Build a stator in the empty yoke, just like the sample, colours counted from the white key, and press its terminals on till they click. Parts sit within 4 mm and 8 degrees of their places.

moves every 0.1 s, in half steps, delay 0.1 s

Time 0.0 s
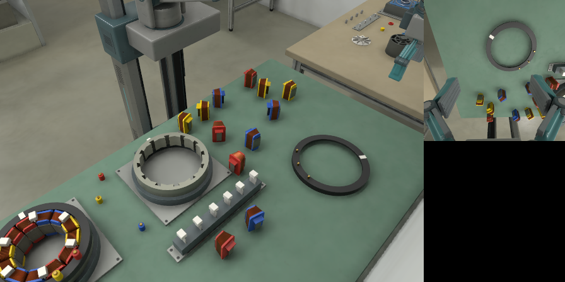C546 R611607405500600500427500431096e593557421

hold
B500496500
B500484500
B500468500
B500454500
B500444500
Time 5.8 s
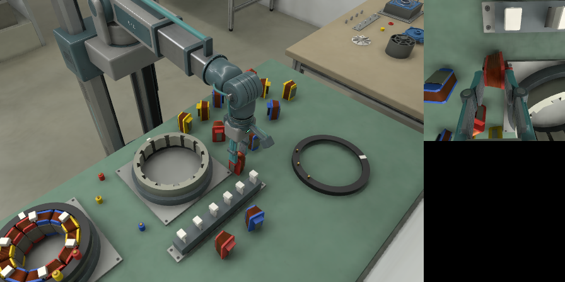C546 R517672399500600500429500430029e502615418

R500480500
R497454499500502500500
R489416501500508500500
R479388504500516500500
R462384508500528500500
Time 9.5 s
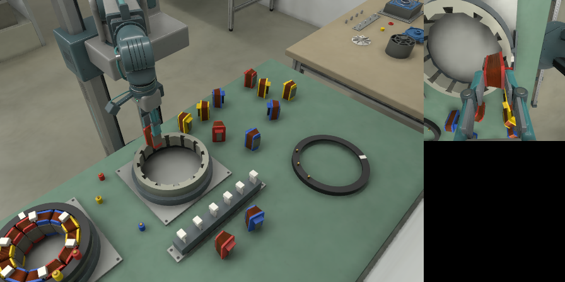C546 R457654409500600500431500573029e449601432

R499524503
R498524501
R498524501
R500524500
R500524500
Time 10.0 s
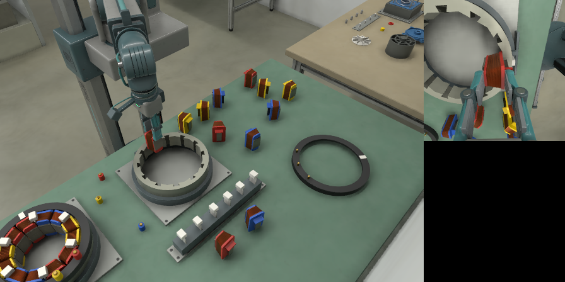C546 R457659409500600500431500573029e449605432

R500524500
R500522500
R500524500
R500524500
R501522502
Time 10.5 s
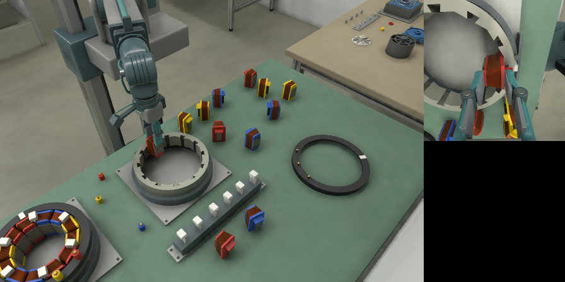C546 R457665409500600500431500572029e449609432

R500520500
R500514500
hold
hold
hold
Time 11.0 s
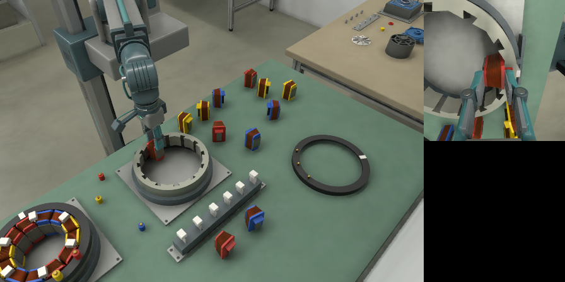C546 R457669409500600500431500572029e449612433

R500500500500500500512
hold
hold
hold
R500494500
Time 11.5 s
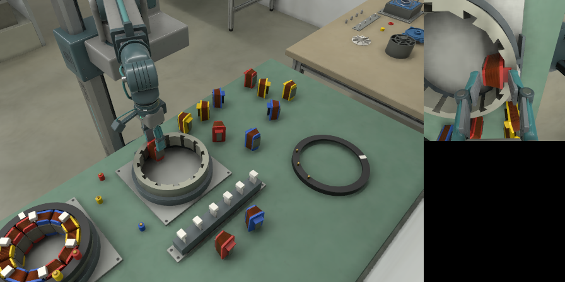C546 R457669409500600500431500573041e449612432

R498482501
R498472501
R500468500
R500474500
hold
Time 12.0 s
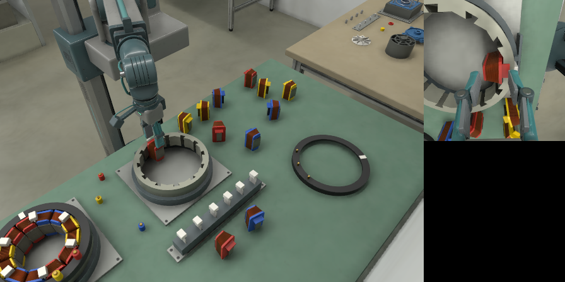C546 R457665409500600500431500572041e449610433

hold
hold
hold
B500497500
B500489500
R500500500 B500482500
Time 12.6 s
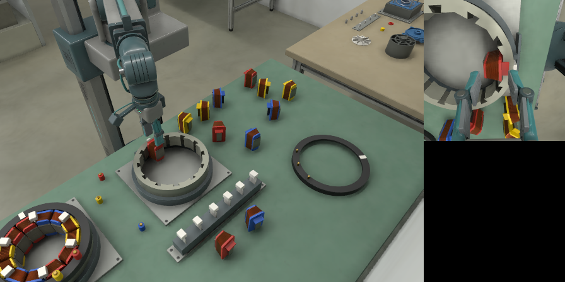C546 R457663409500600500431500572041e449608432

B500483500
hold
hold
hold
hold
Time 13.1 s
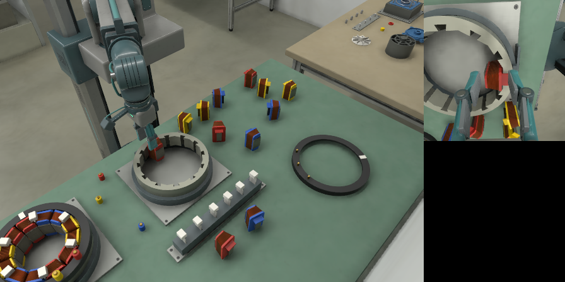C546 R453663405500600500431500572041e445608428

hold
hold
R500488500
R500474500
R500466500
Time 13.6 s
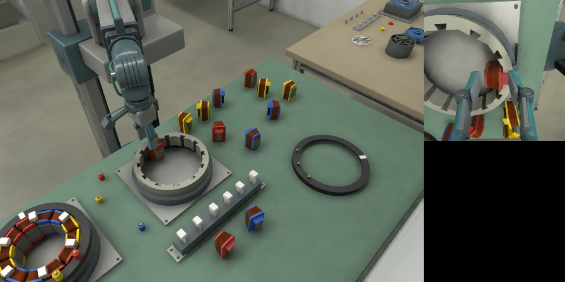C546 R453663405500600500431500572041e445608429

R500466500
R500476500
hold
hold
hold
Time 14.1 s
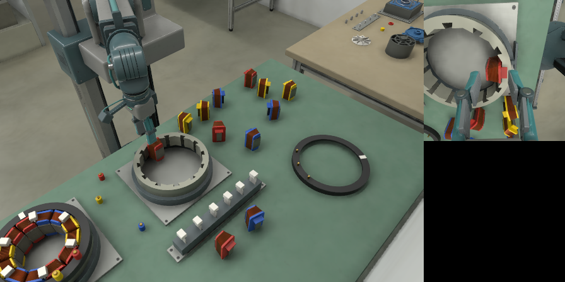C546 R453657405500600500431500572041e445603429

hold
B500498500
B500492500
B500483500
B500473500
B500464500
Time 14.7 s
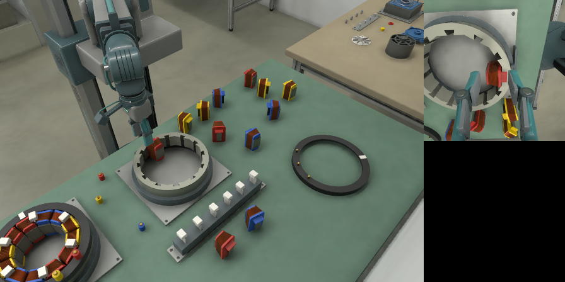C546 R450657402500600500431500572041e443603426

B500457500
B500449500
B500443500
B500437500
B500433500
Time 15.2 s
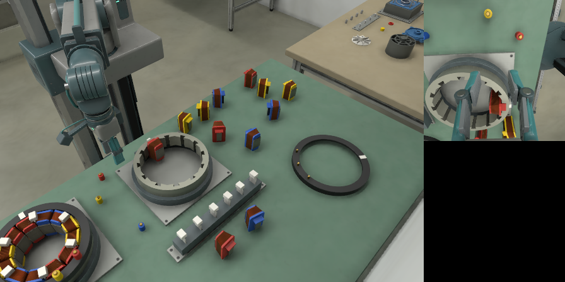C546 R432657385500600500431500572041e426603411

B500429500
B500427501
B500426501
B500426500
B500427500
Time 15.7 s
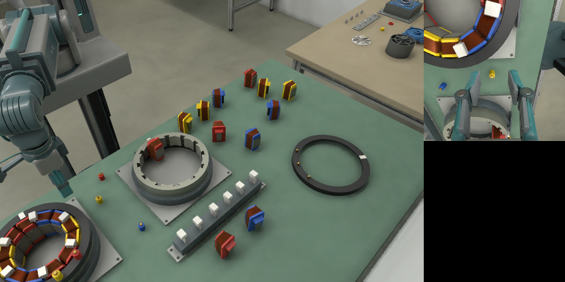C546 R405657359500600500431500572041e400603386

B500430500
B500434500
B500439500
B500445500
B500451500
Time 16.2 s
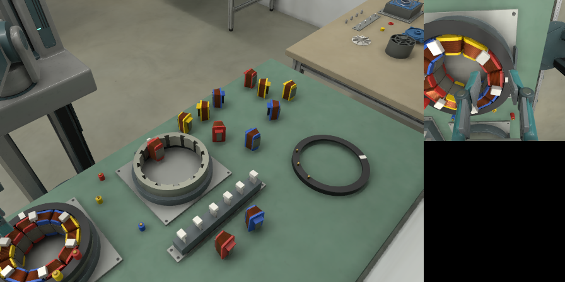C546 R380657336500600500431500572041e374603361

B500459500
B500467500
B500476500
B500485500
hold
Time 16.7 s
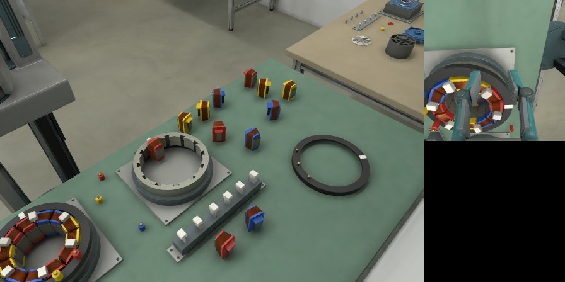C546 R366657323500600500431500572041e359603346

hold
hold
hold
hold
hold
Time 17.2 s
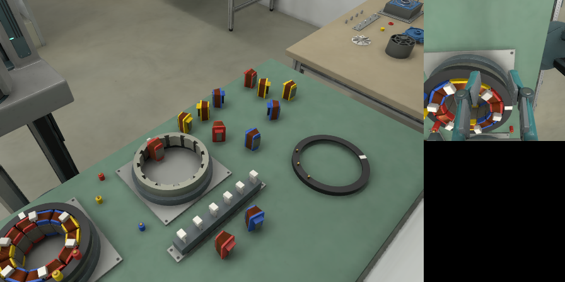C546 R367657323500600500431500572041e359603346

R500496500
R503480501
R507458505500496500500
R532444519500484500500
R559442537500470500500
R588460554500460500500
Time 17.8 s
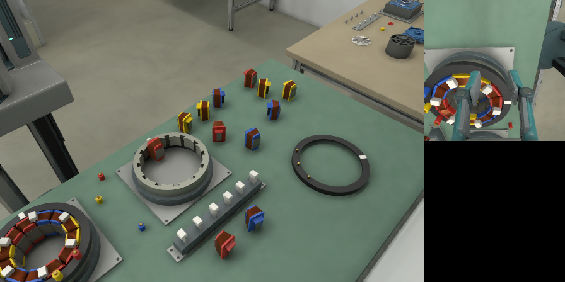C546 R369651324500600500428500569041e362597348

R605482565500452500500
R615502572500448500500
R619510576502446499500
R622512581502446499500
R622512586502446499500
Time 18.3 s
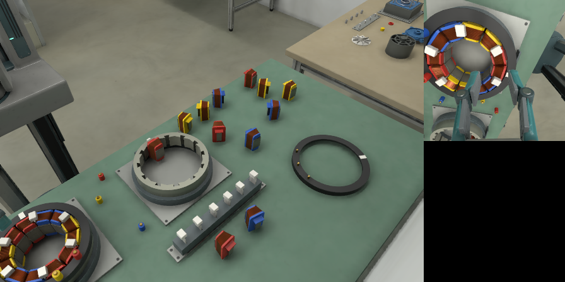C546 R390648338499600500409499542041e379596359

R620512591502448499500
R619512597501448497500
R616512600501448497500
R616512600501448497500
R615512603502448499500
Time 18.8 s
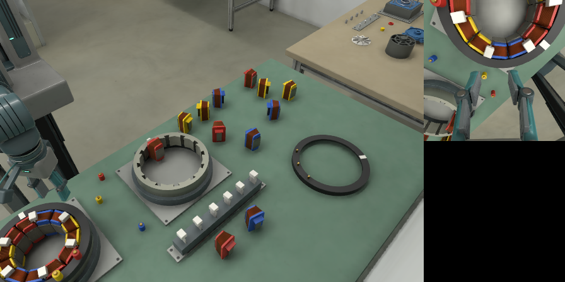C546 R411650354499600500401499511041e394598371

R613512604502448499500
R611512607502448499500
R609512608501448497500
R608512611501448497500
R606512612501448497500
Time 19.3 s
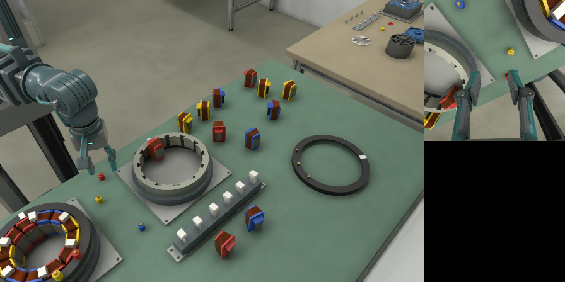C546 R436653377499600500404499472041e416600390

R604512616502448499500
R602512616502448499500
R600512617502448499500
R598512618502446499500
R596512617502446499500
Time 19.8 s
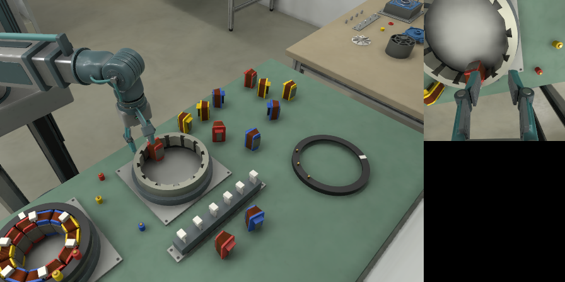C546 R454655397500600500418499443041e430601404

R596512617502446499500
R593512617502446499500
R590512616500446500500
R588512615500446500500
R587512613502448499500
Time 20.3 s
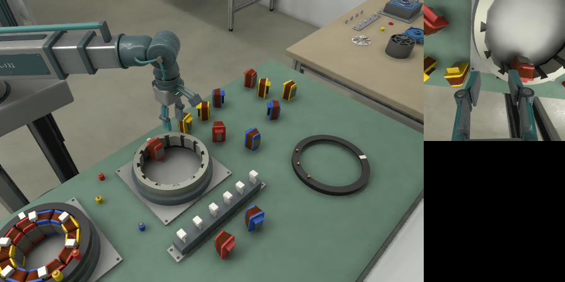C546 R473657420500600500444500417041e448603423

R586512611502448499500
R583510610502448499500
R583510610502446499500
R580510609502446499500
R581512607502446499500
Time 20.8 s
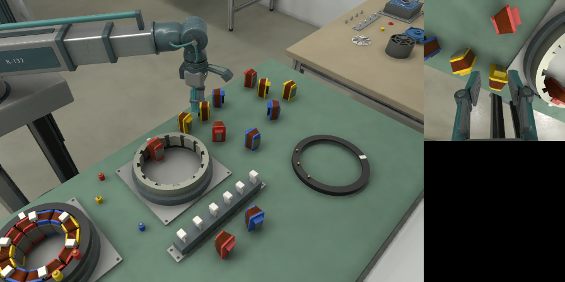C546 R491660445500600500482500402041e468605445

R581512607500446500500
R580512605500448500500
R579512606500448500500
R578512604502448499500
R577512602502446499500
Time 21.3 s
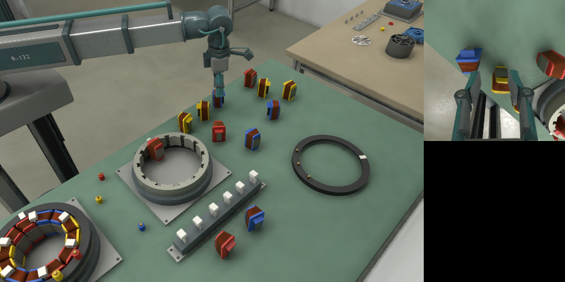C546 R506662464500600499514500401041e481606460

R579512601502446499500
R578512600500446500500
R578512600500446500500
R577512598500446500500
R576510596502448499500
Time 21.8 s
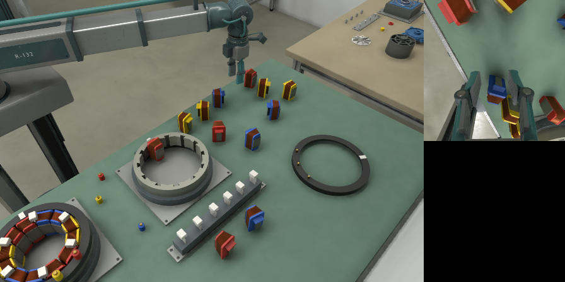C546 R523664486500600500553500415041e500609481

R571510592502452499500
R559508576502460499500
R542506557500470500500
R525504532500482500500
hold
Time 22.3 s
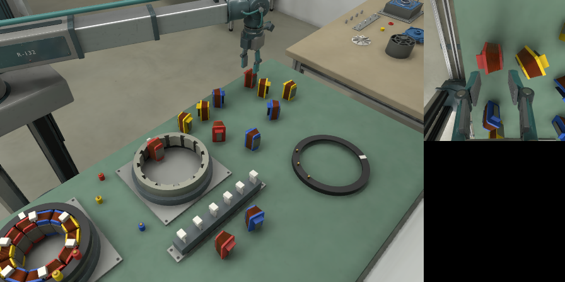C546 R535666501500600500575500434041e512610494

hold
hold
hold
R500512500
R500524500
R500534500
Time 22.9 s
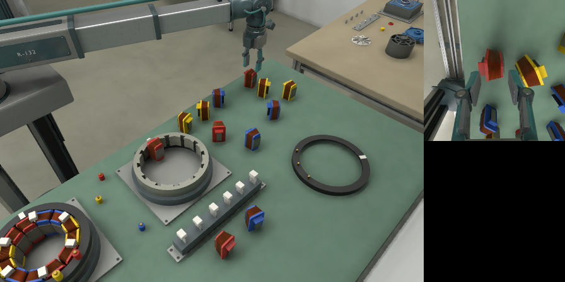C546 R536667503500600500576500436041e512610495

R500534500
R500526500
hold
hold
hold
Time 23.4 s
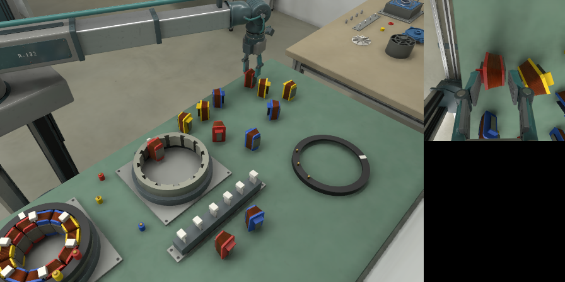C546 R536672503500600500576500436041e512615495

hold
R500500500500500500460
hold
hold
hold
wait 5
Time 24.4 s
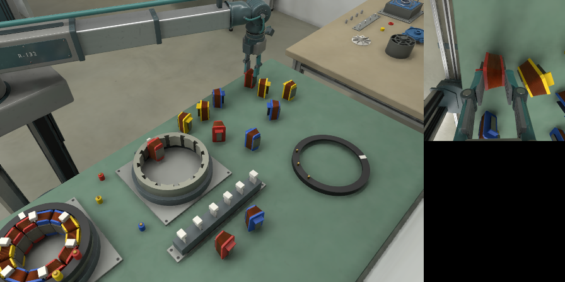C546 R536672503500600500576500436029e512615495

hold
R500488500
R499468498
R493436490500498500500
R482402478
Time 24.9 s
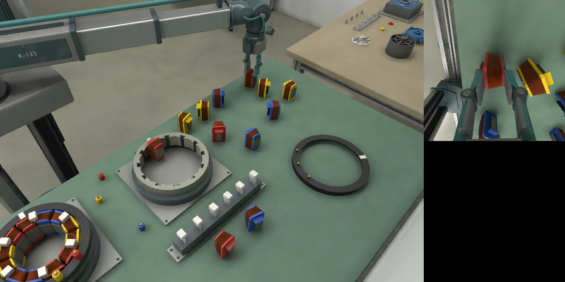C546 R536671503500600500576500436029e512614495

R464388456500494500500
R443394432500492500500
R425418410500490500500
R412444394500488500500
R406462386500486500500
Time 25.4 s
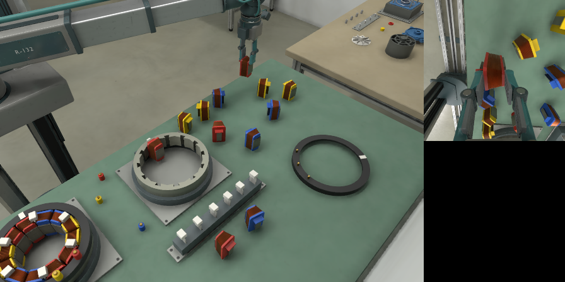C546 R528653493500600500579500439029e504598486

R404474383500486500500
R404478383500486500500
R403478384500486500500
R403478384500486500500
R402478382500486500500
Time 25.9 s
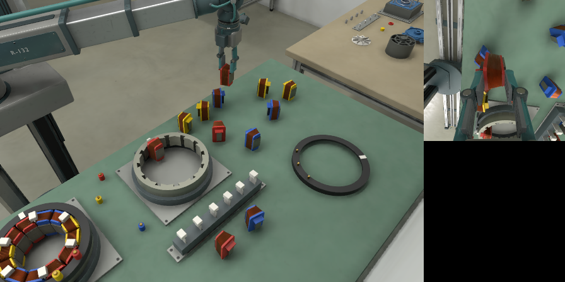C546 R510647471500600500584500446029e485593465

R403478381498486501500
R402478382498486501500
R403480384498486501500
R403480384500488500500
R404478383500488500500
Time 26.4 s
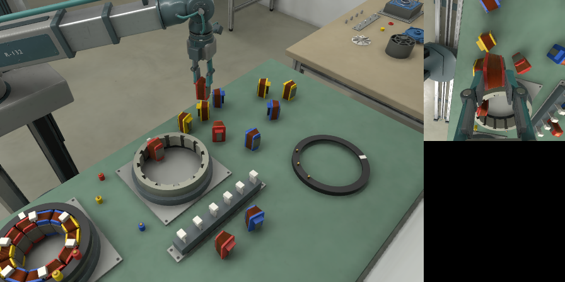C546 R490643447500600500589500455029e466590445

R403478381500486500500
R402478382498486501500
R403480384498486501500
R403482384498486501500
R403486384500486500500
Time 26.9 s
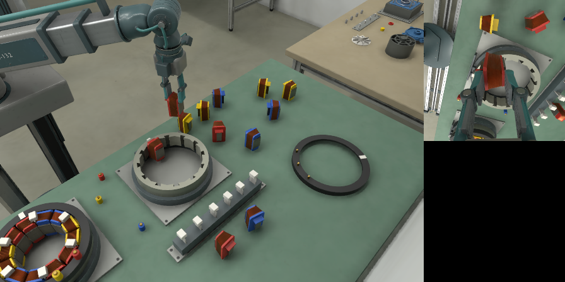C546 R471639424500600500593500463029e447588425

R411508391500488500500
R423542407500490500500
R443568432498492501500
R468572460
R485556483
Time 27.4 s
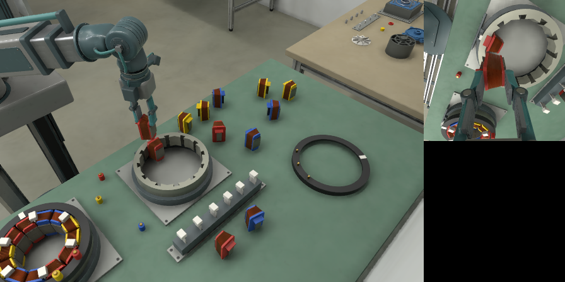C546 R454643403500600501596500471029e430591409

hold
R499512498
hold
hold
hold
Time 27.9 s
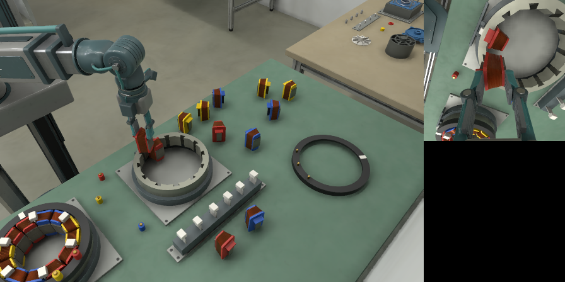C546 R453651401500600500596500472029e429598407

R498512501
R498524501
R498534501
R498534501
R498530501
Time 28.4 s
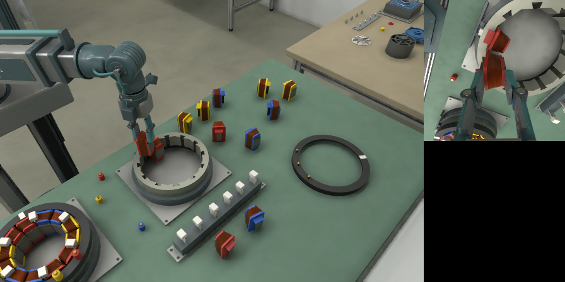C546 R452655401500600500596500472029e428600407

R498526501
R498524501
R498522501
R498524501
R500522500
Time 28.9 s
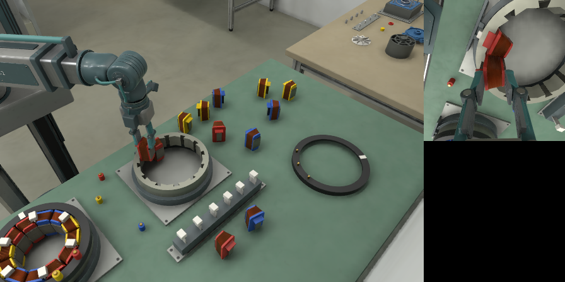C546 R452660401500600500596500472029e428605408

R500522500
R500522500
R500524500
R500524500
R500522500
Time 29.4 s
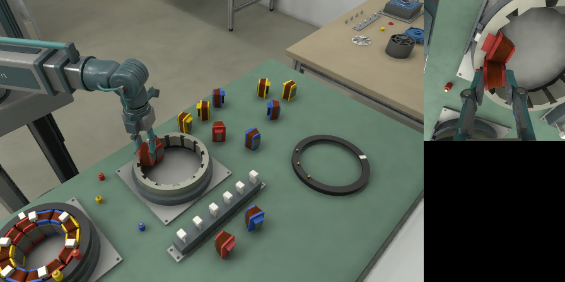C546 R452666401500600500596500472029e428609408

R500520500
hold
R498506501
hold
hold
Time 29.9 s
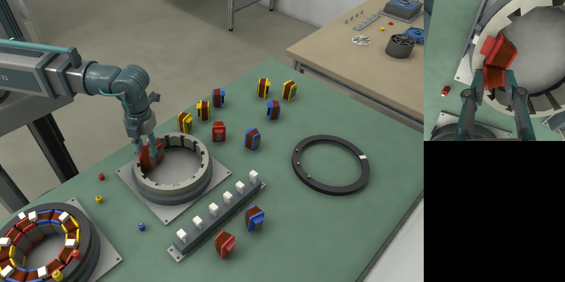C546 R452669401500600500596500472029e428612408

R500498500
hold
R500500500500500500512
hold
hold
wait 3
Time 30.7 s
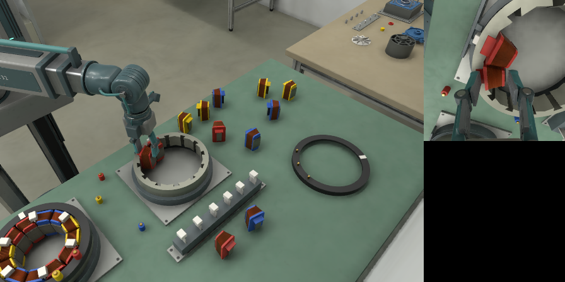C546 R452669401500600500596500472041e428612408

R500490500
R500470500
R507442510
R521414528500496500500
R540418556500492500500
R561446584500488500500
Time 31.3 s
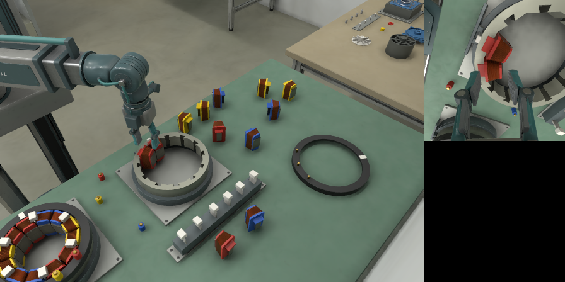C546 R455658404500600500596500473041e430603410

R574482606500486500500
R585510618500484500500
R587524622500484500500
R588532624502482499500
R587534622502482499500
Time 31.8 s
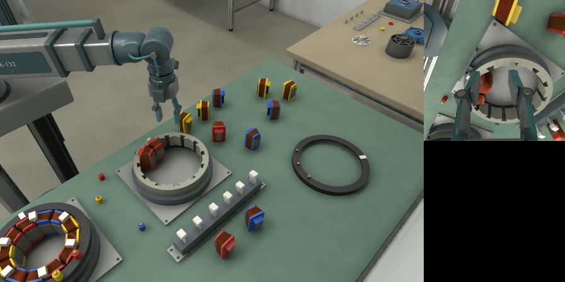C546 R469657424500600499598500482041e442602424

R587534622502482499500
R586532620502484499500
R585532618502484499500
R575528603502486499500
R560522582500488500500
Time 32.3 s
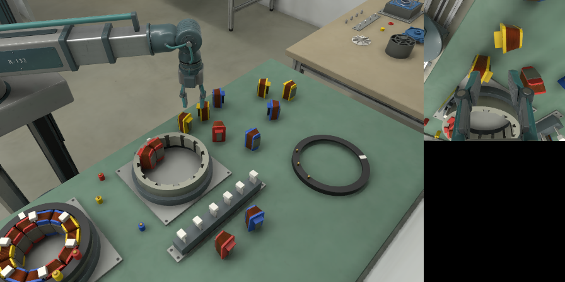C546 R486664448500600500600500494041e459608444

R539514554
hold
R508504512502498499500
R502500504
hold
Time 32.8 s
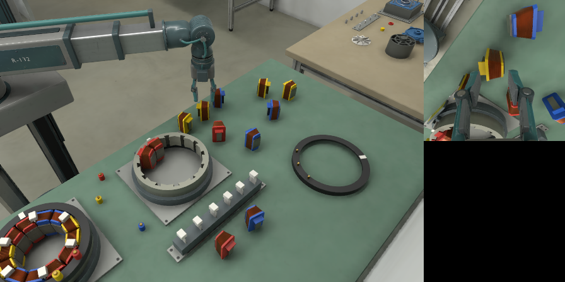C546 R492666457500600500600500498041e467610454

hold
R500512500
R500526500
R500536500
R500534500
R500524500
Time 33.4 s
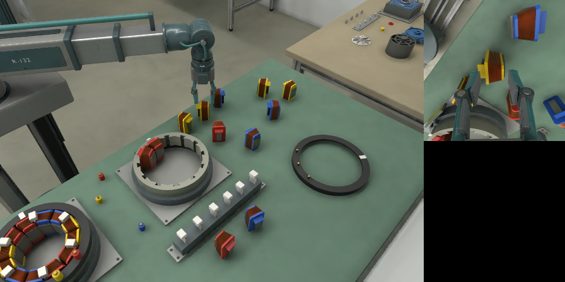C546 R492670457500600500600500499041e467614453

hold
hold
hold
hold
R500500500500500500460
hold
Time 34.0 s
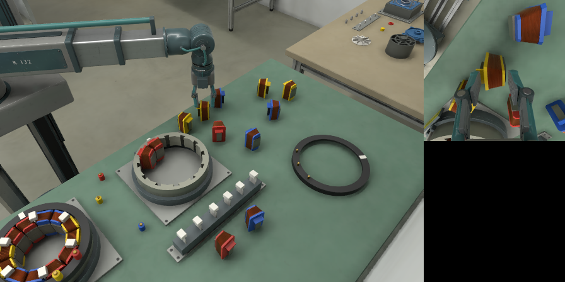C546 R492672457500600500600500499041e467615453

hold
hold
hold
hold
R500488500
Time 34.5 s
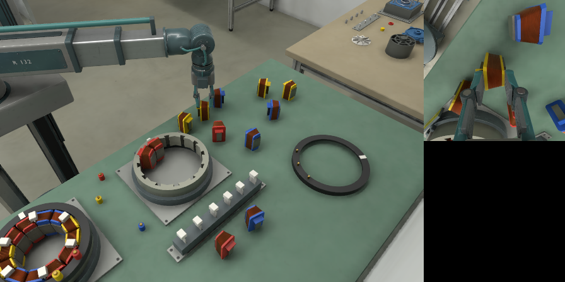C546 R492672457500600500600500499029e467615453

R500468500
R498434496
R495398489
R484376472500498500500
R471372452501494502500
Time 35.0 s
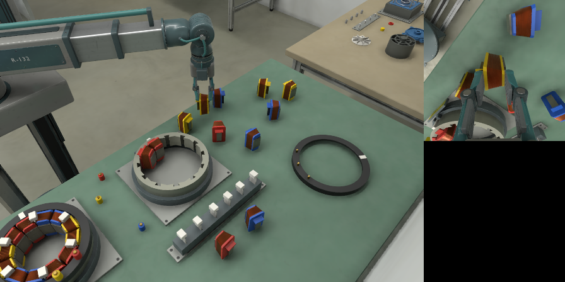C546 R492659455500600500600500499029e466604452

R454386427501492502500
R440412405500490500500
R429438388500488500500
R424458377498486501500
R421470372498486501500
